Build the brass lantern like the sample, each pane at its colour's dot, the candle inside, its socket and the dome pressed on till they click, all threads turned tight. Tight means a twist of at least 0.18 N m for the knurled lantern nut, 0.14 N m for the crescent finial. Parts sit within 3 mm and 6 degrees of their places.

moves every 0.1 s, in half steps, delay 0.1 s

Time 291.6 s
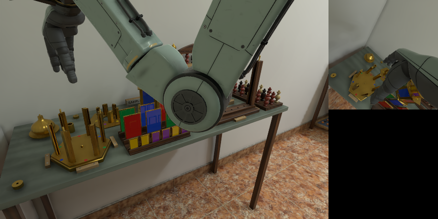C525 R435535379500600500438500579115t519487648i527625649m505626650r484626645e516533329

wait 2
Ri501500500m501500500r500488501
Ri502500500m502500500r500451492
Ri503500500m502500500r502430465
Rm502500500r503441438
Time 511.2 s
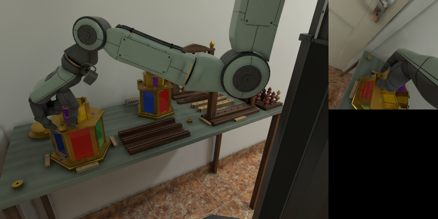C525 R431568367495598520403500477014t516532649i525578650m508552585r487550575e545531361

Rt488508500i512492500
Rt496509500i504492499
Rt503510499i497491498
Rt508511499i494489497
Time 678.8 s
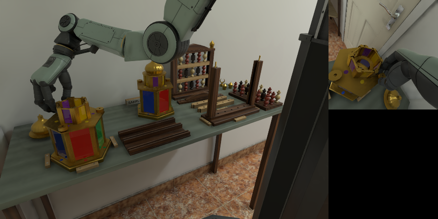C525 R416568396501600501448501415012t517538648i531568649m507572649r486552567e502517385

R496500498500510500500
R496498498500510500500
R499498498501508502500
R499500498501508502500
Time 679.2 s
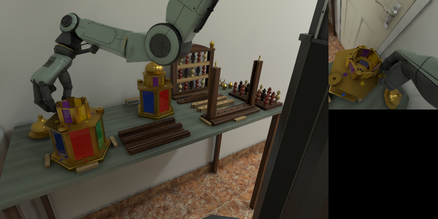C525 R416568396501600501442501418012t517538648i531568649m507572649r486552567e504518384

R496498498500510500500
R496498498500510500500
R497500499500508500500t510536484
R497498499500508500500
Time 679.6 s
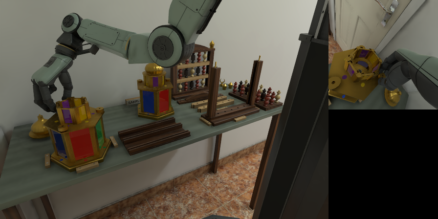C525 R416569396501600501438501422012t517538648i531567649m507572649r486552567e506519383

R496498498500510500500
R498498497500510500500
R499498498500510500500
R496498498500510500500
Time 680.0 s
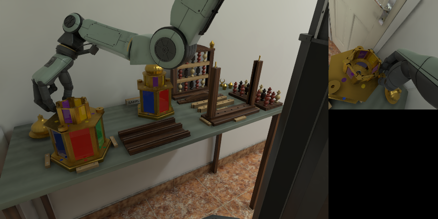C525 R416568396501600501433501426012t517538648i531568649m507572649r486552567e507520382

R498498497501510502500
R498498497501508502500
R496498498500508500500t511536485i496484493
R496498498500510500500
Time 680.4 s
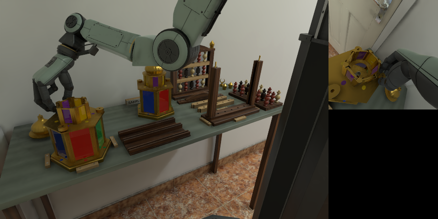C525 R416569396501600501429501430012t517538648i531568649m507572649r486552567e509521381

R496498498498510501500
R498498497500510500500
R498498497500510500500
R496500498500510500500
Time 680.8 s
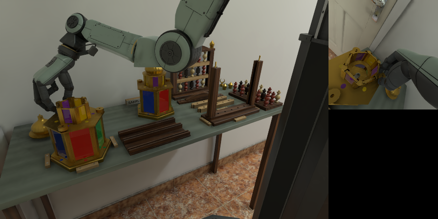C525 R416568396501600501424501435012t517538648i531568649m507572649r486552567e510522381

R496498498500510500500
R498498497501508502500
R496498498501508502500
R496498498500510500500
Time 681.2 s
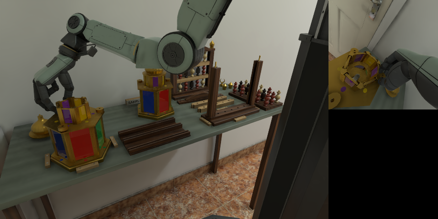C525 R416569396501600501420501440012t517538648i531568649m507572649r486552567e512523380

R496498498500510500500
R496498498500510500500
R496498498500510500500t512537484i496483492
R496498498500510500500
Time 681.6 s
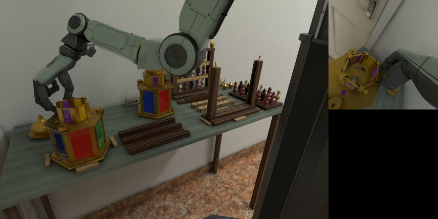C525 R415569396502600501417502445012t517538648i531568649m507572649r486552567e513523379

hold
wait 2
R500500500500500500500
hold
hold
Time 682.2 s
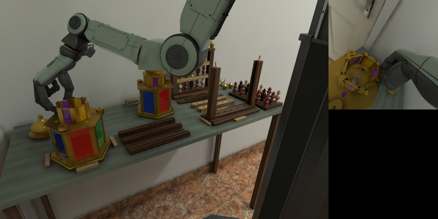C525 R416569396502600500415502447012t518538648i531568649m507572649r486552567e514524378

hold
R500500500500500500500
hold
Rt513536484i495482492
hold
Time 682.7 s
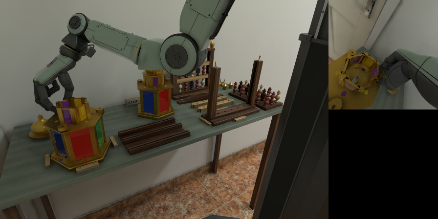C525 R416569396502600501416502446012t518538648i531568649m507572649r486552567e513524378

Rt510527491i497487495m500488495
Rt503508498i500495498m500497499
Rt499500500i501499500m501500500
Rt500499500i501500500m500501500
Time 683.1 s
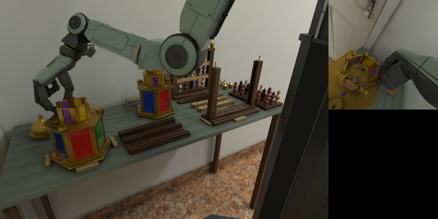C525 R415568396502600500416502446014t518538648i530569649m507572649r486552567e513524378

hold
Rt501500499i500501499m500501499
Rt501498499i500503499m500503499
Rt501494500i500510500m500508500r500498504
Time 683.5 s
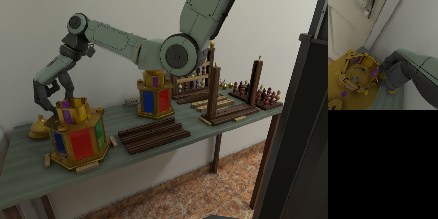C525 R416569396502600500415502447018t517536648i531570649m507575649r486552567e514524378

Rt502494501i500512501m501509501r500498506
Rt501497501i499511501m501505501r500499506
Rt501500500i499508500m501500500r500499507
Ri499505500m500498500r500499506
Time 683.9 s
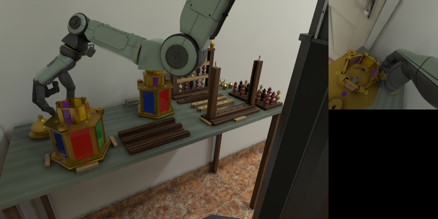C525 R416568396502600500415502447033t519530649i531582649m508583650r487550573e514524378

Rr500499505
R499496498500496500500i500498500r500499503
R498490497501490502500i500496500
R499484498501482502500i501496500
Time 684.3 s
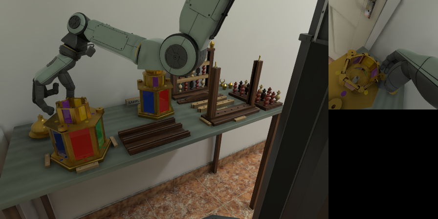C525 R415568396501600501417502445032t519531648i530584649m508581650r487548579e513524379

R499480503500478500500
R502476511499490498500
R504474519497508499500
R511478531500528500500
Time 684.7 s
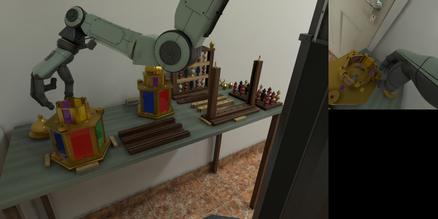C525 R415563397501600501422501437031t519531648i531581649m508581650r487548580e510522381

R518484543500542500500
R523492552500550500500
R526498554500552500500
R530500552500554500500
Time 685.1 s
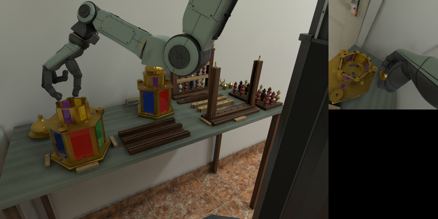C525 R420560407501600500406501466031t519531648i531581649m508581650r487548580e516524380

R538502545502554499500
R547506530502552499500
R555508515502554499500
R556506493502554499500
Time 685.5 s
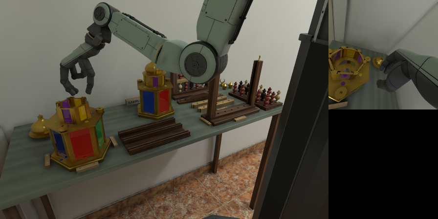C525 R429561416501600499400501506031t519531648i531581649m508581650r487548580e526528376

R553504472502552499500
R545504458502552499500
R538504450502554499500
R534504446500554500500
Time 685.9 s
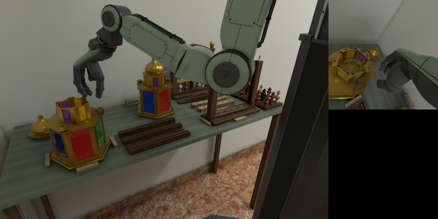C525 R440562409501600499411501546031t519531648i531581649m508581650r487548580e540531365

R530504448500552500500
R524504454499546498500
R518504460499538498500
R511508471499530498500
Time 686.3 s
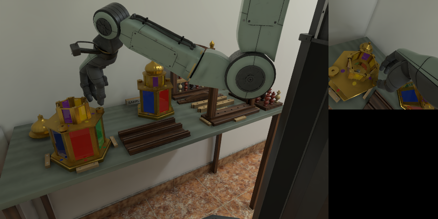C525 R446562399500600499435501576031t519531648i531581649m508581650r487548580e548531361

R507508480499520498500
R503504489499510498500
hold
hold
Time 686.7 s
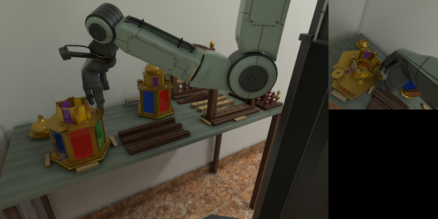C525 R447564395501600499445501584031t519531648i531581649m508581650r487548580e549531361

hold
hold
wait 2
R501506502500498500500
R503514501500496500500
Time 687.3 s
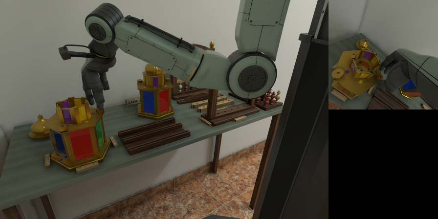C525 R447564395501600499445502583031t519531648i531581649m508581650r487548580e548531361

R503518501500492500500
R500516500501492502500
R500512500501494502500
R500510500500494500500
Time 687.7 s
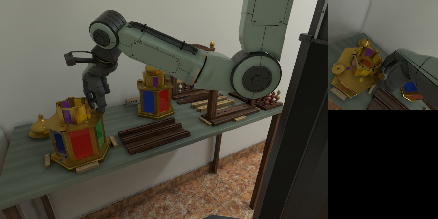C525 R448567395501600499441501580031t519531648i531581649m508581650r487548580e551531360

R500510500
R500506500
Rt500500501i500500501
hold
hold
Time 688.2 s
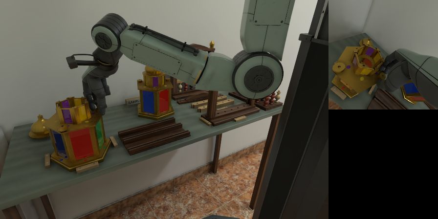C525 R447568395500600499439501579031t519531649i531581650m508581650r487548580e552531360

hold
Ri499500500
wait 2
R502502499
R503500501t500503499i500499500m500499500
Rt500506500i501495500m500495500
R500500500
Rt500504500i500495500m500495500
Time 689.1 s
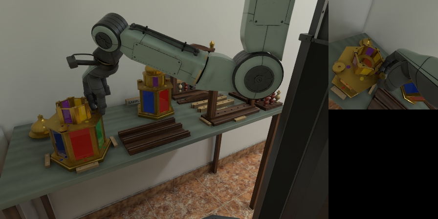C525 R448568395501600499439501579026t519534649i530579650m508579650r487548580e552531360

Rt500505500i500495500m500495500
Rt500501500i500495500m501500500
Ri500495500m500501500
Ri500494500
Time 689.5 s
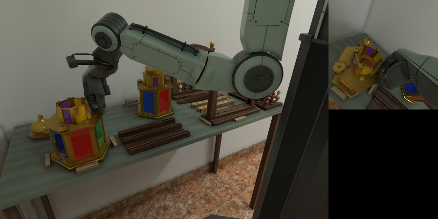C525 R448568395501600499439501579018t519537649i531572650m508575650r487548580e551531360

Rt501509498i499497499m500495499
Rt503523493i498492496m500489496r500500497
Rt504532488i497488494m499486494r500500496
Rt503528490
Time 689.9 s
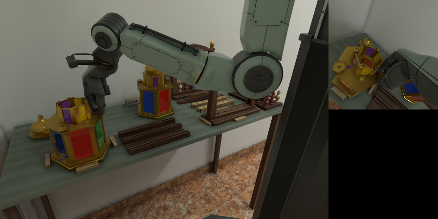C525 R448568395501600499439501579015t519538649i531570650m508575650r487548579e551531360

Rt503528490r500500496
Rt504531488i498486495m500485494
Rr500500497
Rt505535485i497484494m500484493r500501497
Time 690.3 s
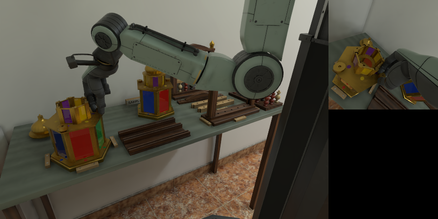C525 R448568395501600499439501579014t519539649i531569649m508574650r487548574e552531360

Rt505537484m499483492r500501497
R498498501500504500500i496484493r500501497
R498498501500508500500r500501497
R498498501500508500500
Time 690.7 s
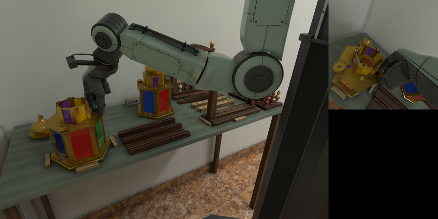C525 R448568395501600499440501580013t519540648i531569649m508574650r487549570e551531360

R499498503500508500500
R499498503500508500500m499482492r500502499
R499498503500508500500
R499498503500510500500
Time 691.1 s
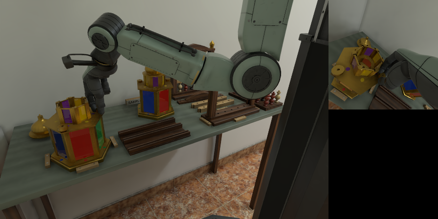C525 R448568395501600499445501583013t517540648i530569649m508574650r487551568e550531361

R499498503500510500500
R499498503500508500500
R501498502500508500500t509537484
R502498503500510500500
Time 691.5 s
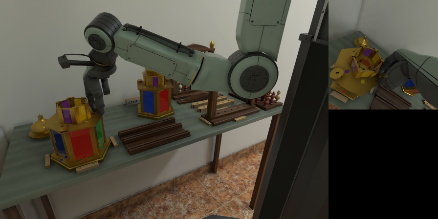C525 R447568395501600499450501586013t516539648i530568649m508575650r487552567e549531361

R500498504500510500500
R499498503500510500500
R501498502500510500500
R502498503500510500500
